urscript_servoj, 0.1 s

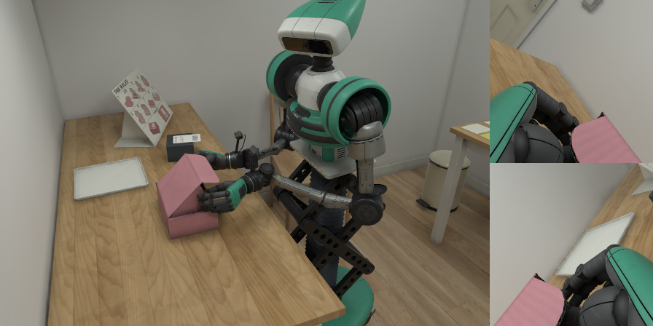R joints -5 14 -38 121 -71 -61 154, 474 -96 966, 93 34 -13, 34 -94 5, 1, tips 15 40 124, 22 57 126, 5 55 126, -12 51 121, -24 53 108. L joints -6 13 -36 122 -72 -60 153, 475 106 971, 94 -30 -13, -31 -95 -6, 1, tips 15 -38 124, 22 -56 126, 4 -53 126, -12 -47 121, -28 -53 109. Torso joints 283. Base. Camera 685 1074 1605, -30 -83 -47, -94 35 -2
servoj([-0.0850, 0.2493, -0.6566, 2.1152, -1.2449, -1.0579, 2.6829]) # right
rq_move(253) # right
set_thumb([0.015, 0.040, 0.124]) # right
set_index([0.022, 0.057, 0.126]) # right
set_middle([0.005, 0.055, 0.126]) # right
set_ring([-0.012, 0.051, 0.121]) # right
set_little([-0.024, 0.053, 0.108]) # right
servoj([-0.1030, 0.2246, -0.6266, 2.1265, -1.2609, -1.0551, 2.6652]) # left
rq_move(253) # left
set_thumb([0.015, -0.038, 0.124]) # left
set_index([0.022, -0.056, 0.126]) # left
set_middle([0.004, -0.053, 0.126]) # left
set_ring([-0.012, -0.047, 0.121]) # left
set_little([-0.028, -0.053, 0.109]) # left
set_torso([0.283])
set_base([0.000, 0.000, 0.0000])

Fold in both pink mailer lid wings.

servoj([-0.0874, 0.2502, -0.6571, 2.1124, -1.2362, -1.0527, 2.6832]) # right
rq_move(254) # right
set_thumb([0.017, 0.052, 0.120]) # right
set_index([0.021, 0.047, 0.122]) # right
set_middle([0.005, 0.045, 0.121]) # right
set_ring([-0.012, 0.050, 0.121]) # right
set_little([-0.029, 0.054, 0.109]) # right
servoj([-0.1000, 0.2223, -0.6296, 2.1176, -1.2505, -1.0484, 2.6600]) # left
rq_move(255) # left
set_thumb([0.015, -0.049, 0.121]) # left
set_index([0.020, -0.044, 0.122]) # left
set_middle([0.004, -0.047, 0.123]) # left
set_ring([-0.012, -0.047, 0.120]) # left
